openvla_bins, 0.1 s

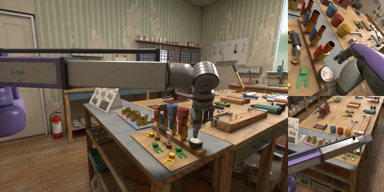R 195 125 548, 0 98 17, 38 -16 91, 64, tips 15 8 122, 24 88 123, 6 87 123, -8 31 78, -18 32 70. Base. Camera 323, 0 -98 -18

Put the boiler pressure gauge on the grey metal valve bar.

128 129 129 129 128 128 177 128 128 128 128 128 128 128 128 128 128 128 128 128 128 128 128 128 128
